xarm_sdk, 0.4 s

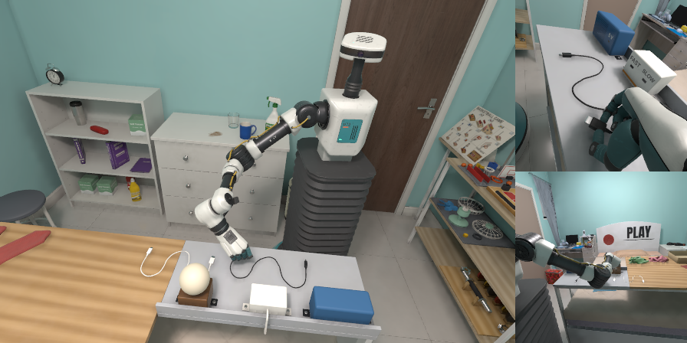R 412 -439 22, -18 27 -95, 78 63 3, 4, tips 19 33 106, 18 60 108, 6 43 66, -10 40 59, -21 40 53. Base. Camera 1109 -478 842, -84 8 -54, 6 100 6
arm.set_servo_cartesian([411.5, -438.9, 22.1, 178.2, -18.6, 129.7])
arm.set_gripper_position(34)
arm.move_thumb(19.2, 32.9, 106.5)
arm.move_index(18.0, 60.3, 108.0)
arm.move_middle(6.1, 43.2, 66.4)
arm.move_ring(-9.6, 40.0, 59.2)
arm.move_little(-21.0, 40.5, 53.5)
base.move(0.0, 0.0, 0.0)

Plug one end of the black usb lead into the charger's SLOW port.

arm.set_servo_cartesian([431.3, -416.3, 35.7, 176.0, -20.9, 100.4])
arm.set_gripper_position(0)
arm.move_thumb(19.0, 44.5, 99.8)
arm.move_index(20.7, 47.8, 101.1)
arm.move_middle(6.1, 43.7, 63.4)
arm.move_ring(-10.1, 41.4, 56.4)
arm.move_little(-21.1, 41.6, 51.2)
